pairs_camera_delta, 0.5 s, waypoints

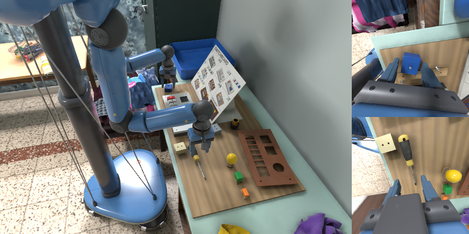R 96 138 954, 0 72 70, 97 -17 17, 55. L -46 -194 1406, 0 72 70, 100 6 -6, 58. Base. Camera 1681, 0 -72 -69

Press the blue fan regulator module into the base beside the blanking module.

L: position x=+0 y=+4 z=+4 rotation rx=+0.1 ry=+0.1 rz=-0.1 grip=-40 | base forward=+0 left=+0 turn_left=+0.0
